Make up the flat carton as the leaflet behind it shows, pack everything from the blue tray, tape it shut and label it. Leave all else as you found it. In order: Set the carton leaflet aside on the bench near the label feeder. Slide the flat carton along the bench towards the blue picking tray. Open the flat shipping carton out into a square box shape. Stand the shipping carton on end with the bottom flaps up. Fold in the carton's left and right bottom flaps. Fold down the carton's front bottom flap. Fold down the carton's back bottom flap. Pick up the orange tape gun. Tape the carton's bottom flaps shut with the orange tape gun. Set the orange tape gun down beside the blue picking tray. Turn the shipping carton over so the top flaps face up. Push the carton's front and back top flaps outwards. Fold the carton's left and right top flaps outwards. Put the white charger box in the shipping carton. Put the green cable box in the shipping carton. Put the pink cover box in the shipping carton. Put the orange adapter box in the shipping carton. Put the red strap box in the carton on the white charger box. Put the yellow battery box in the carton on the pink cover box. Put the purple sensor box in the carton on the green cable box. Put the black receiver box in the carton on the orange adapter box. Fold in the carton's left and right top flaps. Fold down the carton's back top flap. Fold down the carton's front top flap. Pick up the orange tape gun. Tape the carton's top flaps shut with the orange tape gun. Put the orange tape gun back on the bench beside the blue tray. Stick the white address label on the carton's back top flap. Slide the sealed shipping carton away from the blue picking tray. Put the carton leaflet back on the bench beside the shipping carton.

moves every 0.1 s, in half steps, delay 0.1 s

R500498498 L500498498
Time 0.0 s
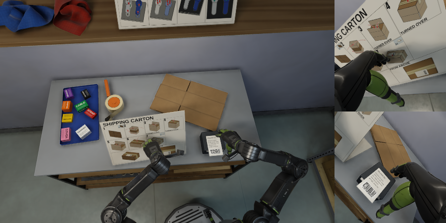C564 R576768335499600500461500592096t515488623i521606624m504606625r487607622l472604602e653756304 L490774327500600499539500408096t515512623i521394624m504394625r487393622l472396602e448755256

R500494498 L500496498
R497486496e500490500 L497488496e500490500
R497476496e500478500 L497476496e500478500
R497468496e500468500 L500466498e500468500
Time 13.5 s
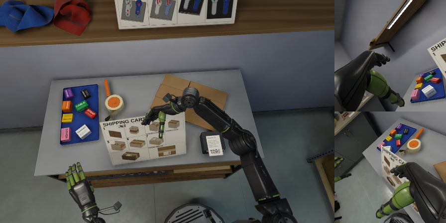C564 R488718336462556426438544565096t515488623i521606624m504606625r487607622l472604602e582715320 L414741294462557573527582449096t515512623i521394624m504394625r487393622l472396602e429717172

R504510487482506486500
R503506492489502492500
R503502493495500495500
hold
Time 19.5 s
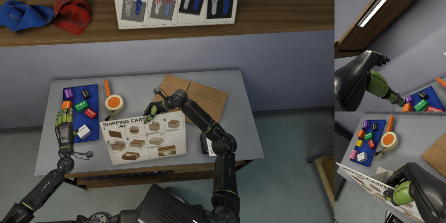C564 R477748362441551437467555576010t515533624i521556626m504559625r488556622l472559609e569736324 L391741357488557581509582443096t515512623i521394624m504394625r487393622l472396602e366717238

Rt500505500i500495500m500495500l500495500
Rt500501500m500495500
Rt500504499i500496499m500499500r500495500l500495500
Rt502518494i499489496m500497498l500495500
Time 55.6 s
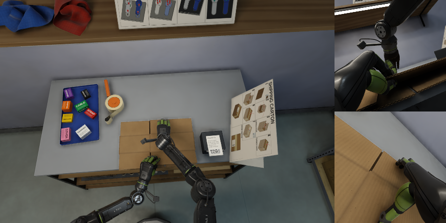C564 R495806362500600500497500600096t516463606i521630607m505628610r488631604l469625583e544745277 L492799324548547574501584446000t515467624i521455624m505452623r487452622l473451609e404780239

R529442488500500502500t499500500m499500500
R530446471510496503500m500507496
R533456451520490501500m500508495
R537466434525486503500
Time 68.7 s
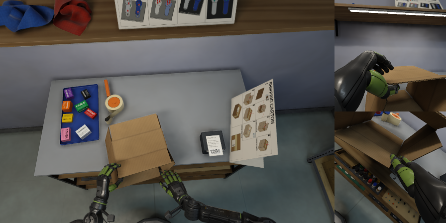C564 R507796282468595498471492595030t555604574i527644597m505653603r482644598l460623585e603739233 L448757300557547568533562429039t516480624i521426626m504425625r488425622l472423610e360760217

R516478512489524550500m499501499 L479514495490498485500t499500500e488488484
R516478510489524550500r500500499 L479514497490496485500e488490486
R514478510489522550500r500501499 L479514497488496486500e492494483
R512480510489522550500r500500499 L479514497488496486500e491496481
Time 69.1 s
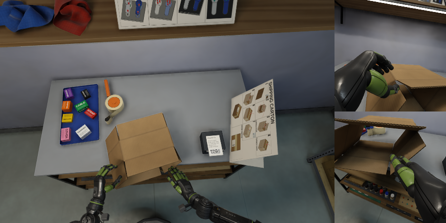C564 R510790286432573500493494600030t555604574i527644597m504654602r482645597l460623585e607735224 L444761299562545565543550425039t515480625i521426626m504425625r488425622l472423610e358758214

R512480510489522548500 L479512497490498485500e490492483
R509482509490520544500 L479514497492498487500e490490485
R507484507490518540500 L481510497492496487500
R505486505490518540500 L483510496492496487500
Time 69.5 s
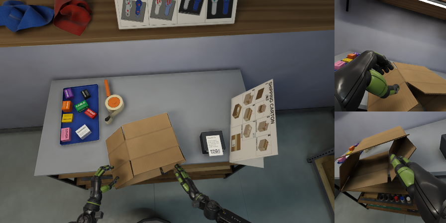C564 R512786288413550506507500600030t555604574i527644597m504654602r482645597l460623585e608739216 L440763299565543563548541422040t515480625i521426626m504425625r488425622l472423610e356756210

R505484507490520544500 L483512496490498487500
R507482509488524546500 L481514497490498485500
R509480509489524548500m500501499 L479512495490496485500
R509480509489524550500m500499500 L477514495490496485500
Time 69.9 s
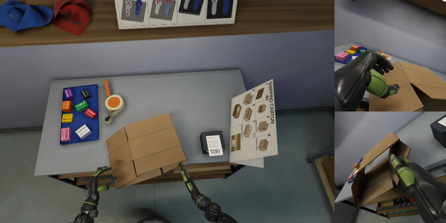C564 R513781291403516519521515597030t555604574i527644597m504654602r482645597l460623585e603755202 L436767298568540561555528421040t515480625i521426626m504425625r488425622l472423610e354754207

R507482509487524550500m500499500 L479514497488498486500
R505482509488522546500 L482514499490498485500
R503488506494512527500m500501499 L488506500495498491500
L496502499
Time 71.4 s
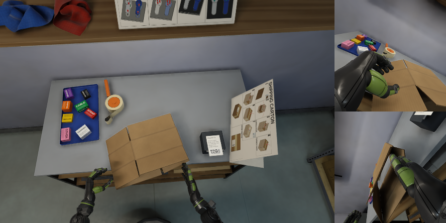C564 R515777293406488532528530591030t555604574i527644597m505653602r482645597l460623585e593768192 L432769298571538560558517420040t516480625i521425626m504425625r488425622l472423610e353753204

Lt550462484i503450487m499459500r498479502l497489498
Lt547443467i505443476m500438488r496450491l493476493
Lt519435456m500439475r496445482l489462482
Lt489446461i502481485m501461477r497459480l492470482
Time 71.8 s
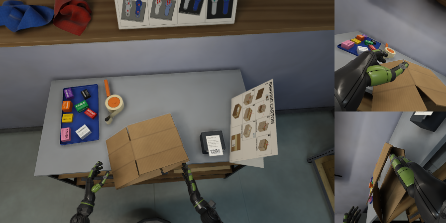C564 R515777293406488532528530591030t555604574i527644597m505653602r482645597l460623585e593768192 L432769298571538560558517420040t573416587i526364604m504358612r483372612l464392599e353753204

Lt483470479i501492492r499481487l495479483
Lt489490494i501494494m500494494r500490491
Lt496498500r500493492l498495494
R526500500505498507500 L503510504500498502500
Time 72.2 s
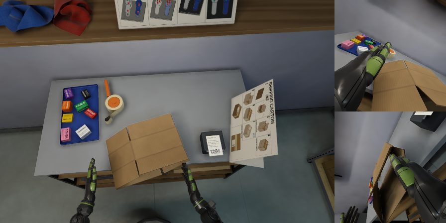C564 R515776293406487532527530592030t555604574i527644597m505653602r482645597l460623585e593768192 L432769298571538560558517421030t557397575i527356597m504347602r483357599l460378586e353753204

R569502504515492518500e501494482 L505526509500496502500
R594502511520490525500e507490495 L510534515500496502500t499499499l500499500
R595498517520492525500e506496511 L513536518500496502500
R562496538513494520500e497512537 L517538520500496502500t501500499
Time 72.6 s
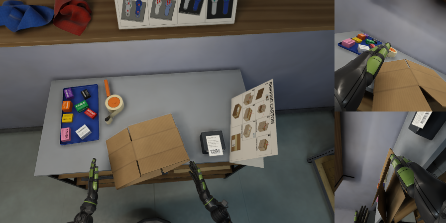C564 R532776295408470524518522596030t555604574i527644597m505653602r482645597l460623585e594767191 L434776301568539562560518422029t556396575i527356597m504347602r483355597l460377585e357759206

R515496564506496513500e489524564 L519540520501494504500
R482494583503498510500e486522585 L521542521501494504500l500500499
R465494594501500506500e479522594 L523542523500494502500t499500500
R459494597499500504500 L526542525500494502500l500500499
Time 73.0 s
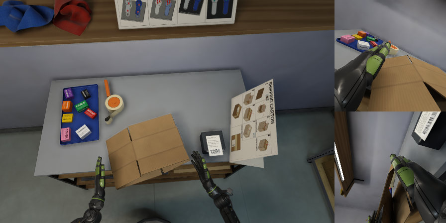C564 R530775315411460521513520597030t555604574i527644597m505653602r482645597l460623585e591772208 L440787307565540565563520425030t556396574i527356597m504347602r483355597l460377585e364769210

R457494597 L530544524503494504500
R455496595496502503500e461508594 L536544525503494504500l500500501
R450496592e454506591 L540546527500494502500
R461496566498502500500 L531532520500496502500
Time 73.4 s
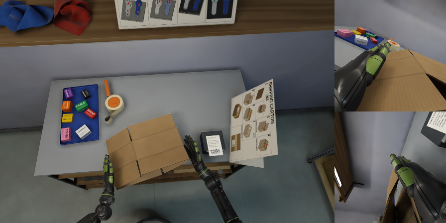C564 R522774333411458521513521597030t555604574i527644597m505653602r482645597l460623585e582775229 L447796312561541568565522428029t555396574i527356597m504347602r483355597l460376585e376778214

R480498529 L513512506
Ll500499499
hold
R499498496500500500500 Ll500499498
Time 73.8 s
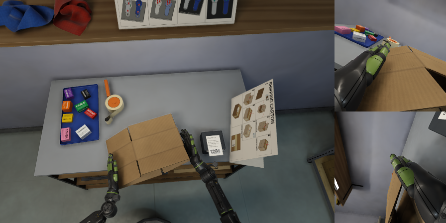C564 R520774337412459522513522597030t555604574i527644597m505653602r482645597l460623585e580775232 L448798313560541568566522428029t555396574i527356597m504347602r483355597l460376584e378780214

R500498498
L498500502
Ll500499499
L498498498
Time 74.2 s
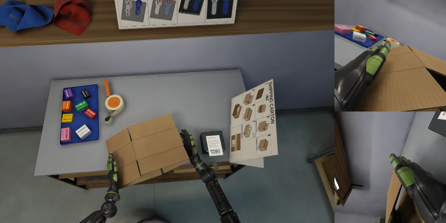C564 R520774337412458522513522597030t555604574i527644597m505653602r482645597l460623585e580775233 L448798314560541568566522428029t555396574i527356597m504347602r483355597l460378586e378780214

Ll500499499
Ll500499498
hold
R495500497 L502498500
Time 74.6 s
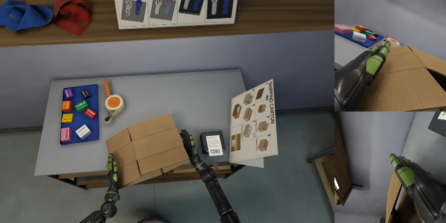C564 R520774337412459522513522597030t555604574i527644597m505653602r482645597l460623585e580775232 L448798313561541568566522428029t555396574i527356597m504347602r483355597l461378586e378780214

R483506492 L517502504l499499499
R468508486 L529504506e524512515
R457502484503500493500 L520500501503498493500e517510508
R455492484504500485500 L504492497504498485500l500498498
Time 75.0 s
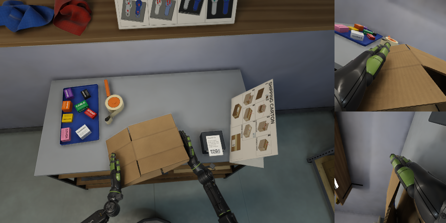C564 R513776335410461521514520597030t555604574i527644597m505654601r482645597l460623585e577777231 L452798315561538569567521429029t555396574i527356597m504347602r483355597l460376584e381782216

R453486482505500481500 L493486495505500481500l500500499
R449488481507500479500 L491480493507502479500l500501501e504510473
R447498483509500479500 L493478495507502477500l501502502e515518466
R447506483507500479500 L499478496507502475500l502503503e523524464
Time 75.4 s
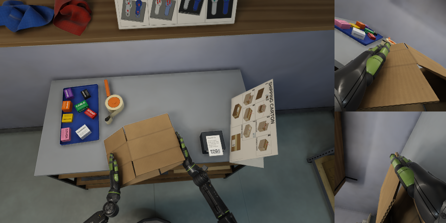C564 R505774332405474520516514598030t555604574i528644596m505654601r482645597l460623585e579776232 L450795314565528571570515430029t555396574i527356597m504347602r483355597l458374581e382783211

R443514482507500481500t499501500 L508476497508502475500e532526467
R439520480508500483500t499501500i497498502 L516474498509504477500l503503504e538528470
R434530479506500485500t499500500i496498503 L524472501507506475500l503505506e547530475
R428542478506500485500i495497503 L533472503506506473500l504507509e555532478
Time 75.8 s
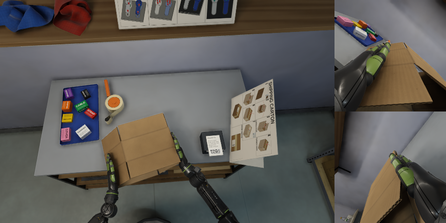C564 R499774330402491519518505598031t558603574i531645594m505654601r482645597l460623585e581773234 L448789314567515573573509432029t555396574i527356597m504347602r483355597l458370575e388788204

R497500505500500500500t497501501i494497504 L498506502498500502500r500501501l504508511e498500500
Rt498500501i494497504 Ll504509512
Rt500500501i493497504 Lr499500501l502507508
Rt499500500i495497503 L504496501501502496500l500503502
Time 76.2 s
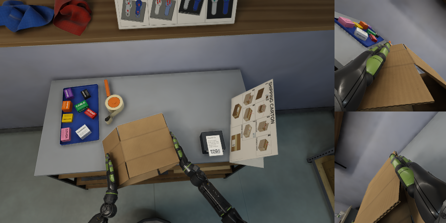C564 R499774331402495518518505598030t556604574i527644596m505654601r482645597l460623585e583771235 L447791315565518574573511433029t555396574i527356597m504347602r483356597l462377585e387788204

R491502493i495497504 Ll499503502
R489502493t499501500i496497504 Ll499503502
R477492491t499501500i496496504 L501494496501504492500l499503501
R460478486i496496504 L495488493502504488500e504502483
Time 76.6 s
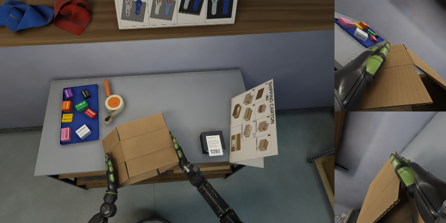C564 R497772330402493519518505598030t555604574i526644596m505654601r482645597l460623585e581772235 L446789314566515573573510432029t555396574i527356597m504347602r482355598l461376584e387788204

R447472481t499500500 L489486492502504488500l499504503e507506477
R445474480 L486488490502506488500l499503501e505506475
R443478480i497497503 L484488490504506485500l500503503e505506475
R441480482t501500500i498497503 L484488490504504485500l500504504e507504477
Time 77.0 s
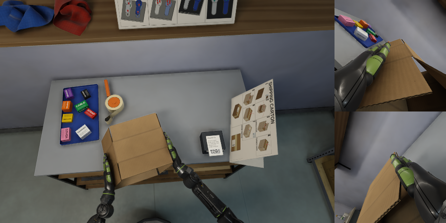C564 R488766327402493519518504598029t554604574i526643597m505654601r482645597l460623585e579773237 L443787313569509572572506431029t555396574i527356597m504347602r482355598l460376581e388789199

R441486482 L484490490502504486500e509506477
R443490482 L483492492502504488500l500504505e513506476
R445498482 L485492492502504488500r500501500l500504505e515506476
R451508485t501500500 L487494492502504488500l500504505e515506478
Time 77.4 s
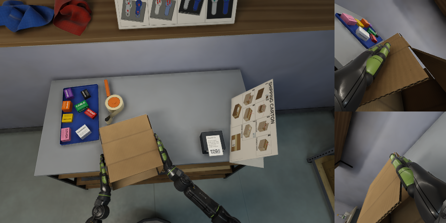C564 R477763324402493519518505598029t556604574i526642598m504654601r482645597l460623585e573775239 L439785311570502571571501430030t555396574i527356597m504347601r483354596l460377583e390790193

R470530488500500502500 L493494495r500501501e512506484
R489554493502500500500i499499501m500499501r500499502 L499496496l500501502e511506490
R498576498500500500500t497501500r500499502l500499501 L502498498t501500500m500501502r500502502l500501502
R500594502498498502500r500500501 L502500502r499502502l501502503
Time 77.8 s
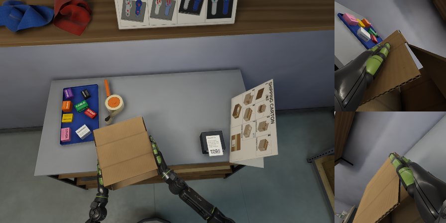C564 R473767321402499520520501598029t558603574i528642598m505653602r482645598l460623585e571778238 L437784309571499571571500429030t555396574i527356596m505346601r483354596l459377585e392791190

R499594506501498506500t497501500i496500500 L499502506i499501500r499502502l501503504e503502493
R498558500505498505500i500502498 L498500500r499502503l501502503
R499538494 Lr500500501l501501502
R499516494502500502500 L501496494t499499500l501501501
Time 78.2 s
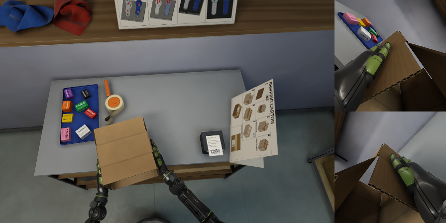C564 R474782322402498519519501598029t556604574i526643597m505653602r482645598l460622585e565785231 L437784310571499570570499429029t556396574i526357597m505347602r482356598l460379587e393791190

Rt499500501i501500500 Lm500500499r500499499l500500499
Ri501500500 Ll500499498
Lt501500500l501500500
R495498497500502500500 L504496499t499500500l501500500
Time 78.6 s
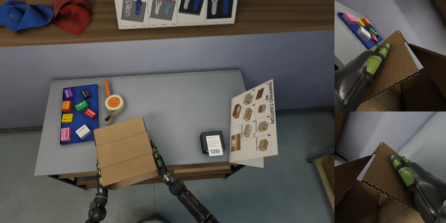C564 R473783322402498519519500598029t556604575i527643597m505653602r482645598l460622585e565785231 L437784310571499570570499429029t556396574i526357596m505347601r482355597l460378586e393791189

R489496493499502496500 L508494499500500502500l500499500
R487496492 L510494497e504502501
L508494497500500502500t499500501i501499500m500501502e506502501
Lt498500501l500499499
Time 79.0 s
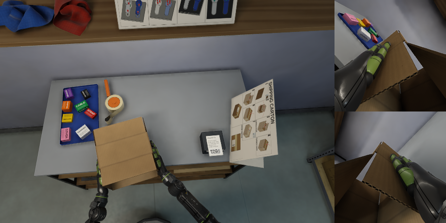C564 R473783321402500520520501598029t555604574i527643597m504653602r482645598l460622585e565785231 L437783310571500571571500429030t556396573i526355595m504346601r482354597l460377585e393791189

Lt500501502i501501502m500501502
L510496499i500501501l499500499
R496482499493500497500 L513478504493504497500t501501502i500501501m500501501l499499498
R502468500485504492500t501499501 L517458508485506494500i500500499m500500499r500501501l500500499e439472551
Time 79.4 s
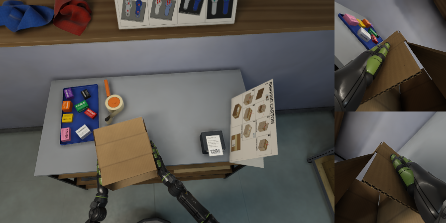C564 R473781321402501521521504598029t554605574i526643597m505653602r482645598l460622585e566784232 L438781310571501570570496429029t554395574i527356596m504346601r482354596l460376584e390790191

R506470497486506490500 L522444511485508494500t501501501i500501501m500501500l500501501e446470558
R511486494494506489500 L528434514493508493500m500502502r501502502e464474558
R511494492500504488500 L531424516501510492500t502502501l500501501e476478560
R511498492502504488500 L533422516503510490500m500502503r501502502l500501501e486482559
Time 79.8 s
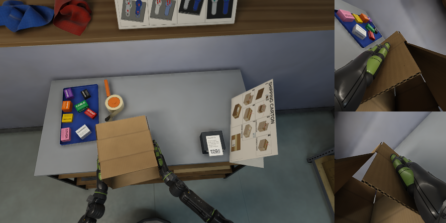C564 R477779322404509525526507596029t554605574i527643597m505653602r482645598l460622585e573778235 L441769313574500567567488426029t555396574i527356596m504346601r482355597l460377585e381785203

R507500493504506485500t502498501 L534424515503510490500e494486559
R505500491504506485500e508492503 L537424517503510490500t500501501l500501502e501486561
R503500492504506487500t503498501e507492505 L537426517502508488500t503502501e507486562
R501498494504506487500e503494506 L538426515502508488500t504502501r499502502e510486559
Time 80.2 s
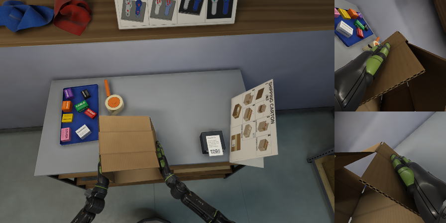C564 R479780321406516530531503595029t554604574i527643597m505653602r482645598l460622585e575777234 L447753318577493563562484423029t555396574i527357597m505347602r483355597l460377585e381781215

R497500494502504486500t504498502 L538432513502508488500l499500500e516488554
R495500493502502486500 L536436511503508490500t504502501l500501501e519490550
R493498495502502488500t502499501 L534442509503506490500r498502502e521492548
R493498495502504488500t503499500 L532446510502506488500t500500501m498501501l499501501e523492545
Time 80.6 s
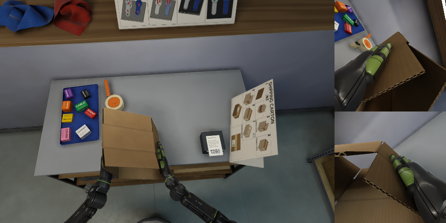C564 R480782320409524533534499594029t554604575i527643597m505653602r482645598l460622585e575777235 L454739321579486560557481420031t559398575i527357597m505347603r483355597l461376585e384779226

R504494499501504496500t504498500 L519490505499506496500t497498499m498500500r498502503l499501501e508496517
R517490504501504506500t504498501 L504546497499508506500m500499499r498502502e491504479
R521488505500502512500t505498501 L495578495497506510500t497498499r498502503l498503503e482510460
R521488505498502512500t504498500 L491584493498506512500e484510460
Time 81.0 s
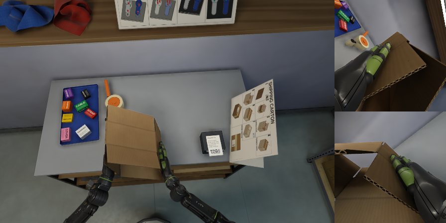C564 R484781321409519537538502593029t555604575i527643597m505653602r482645598l460622585e576778232 L455747321582490557555483418029t557396574i527357597m504347602r483355598l460378586e383779224

R517486506498502512500t504498500 L493586493498504512500e489510463
R511482507498502512500 L495582493496504513500r498501501l500499499e492508469
R505462505493502511500t504499500 L499556492492504511500r499502502l501499499e486496488
R499440504487500510500t503499500 L501526494485502510500
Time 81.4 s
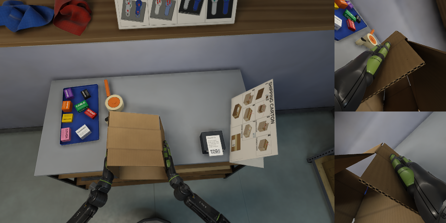C564 R487777323408512538539508592030t556604574i527643597m505653602r482645598l460623585e578777231 L452762321583499556555485418029t556396573i526356596m504346602r482356598l460377585e380780218

R497424507483500508500r500497503 L505506495483504510500r499500500
R497422505481502507500 L508502497481504511500
R494444501488500504500r500497502 L508500497487504506500t500501502
R492476497496498501500r500500499 Lr500501501
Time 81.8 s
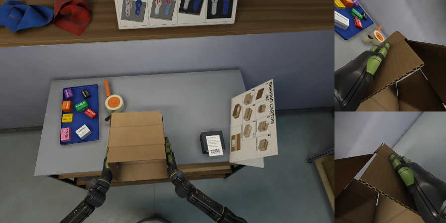C564 R488763325408511538540521589030t557604574i527643597m505653602r482644598l460623585e582769239 L452764321583511554555478420029t555396574i526356596m504346602r481355597l460377585e375774222

Rr500501498 L507498495500502502500i501501501
Rt501499501r500500499 L509496495t501502502
Lr501501500
R492494497 L510494499500502500500t501502502
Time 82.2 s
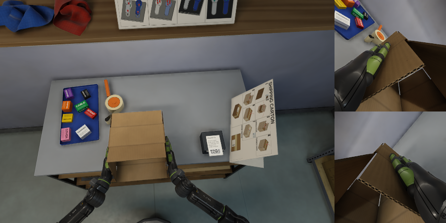C564 R488763325408511538539522589030t557604574i527643597m504653602r482644597l460623585e582768240 L452764320583511554555478420029t555396574i527357597m504346602r482355597l460377585e374773222

R490480501486498498500t500499501r500500501 L508480503486502498500
R489464508467500497500r500499502 L507462507467502497500t499501502r500501501
R490454512459500494500r500500501e502430568 L505454509459504498500r500500501
R490456512457498494500t500499502e493430568 L505454509457504498500
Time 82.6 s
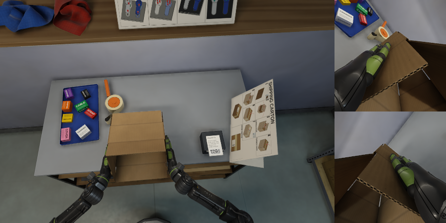C564 R488758327408519535540539583030t556604574i527643597m504653602r482644598l460623585e583759248 L451758322583519552555461426030t555396574i527357597m504346602r482355597l460377585e372765231

R489458510457498494500t503498502 L505458509457504498500r500501501
R491464509457498494500 L507462509457504498500
R492468511457498494500t500499501 L508466511457504498500t499500501r500501501e519446562
R490474514457498494500 L508472513455504496500i501501501r500502502e522448557
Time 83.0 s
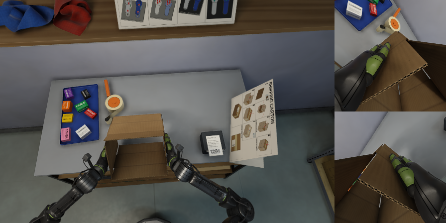C564 R487751330409532527541562566030t556603575i527643597m505653602r482645598l460623585e579748260 L451752325584533543553438442030t555396574i527356596m504346602r482355597l460377585e373754244

R490480514457498494500 L506478515455504496500m501501501r500502503
R490484514457496494500t500500501 L506482515457504496500t500501502r500502502
R490488514457496496500 L508488515457504496500t501501502i500501502
R490494516455498496500 L508494515457504496500r500501501
